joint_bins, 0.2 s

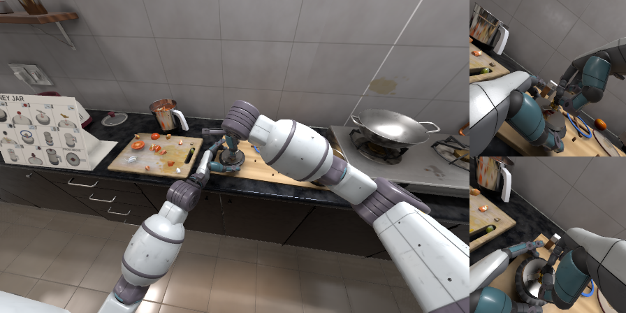R joints 84 20 -65 112 30 -96 62, 678 102 82, 0 0 -100, 98 18 0, 11, tips 26 36 133, 27 78 135, 9 56 79. L joints 19 17 -9 125 15 -33 74, 663 110 41, 55 -77 -31, -83 -54 -14, 119, tips 23 -2 155, 38 -152 142, 7 -131 154. Torso joints 441. Base. Head 10 47. Camera 213 14 546, 67 12 -73, 17 -99 0

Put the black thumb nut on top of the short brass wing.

129 127 129 128 130 126 128 40 127 122 129 127 135 129 128 127 132 128 128 128 128 128 128 128 222 128 128 128 128 128 128 128 128 128 128 128 128 128 128 128
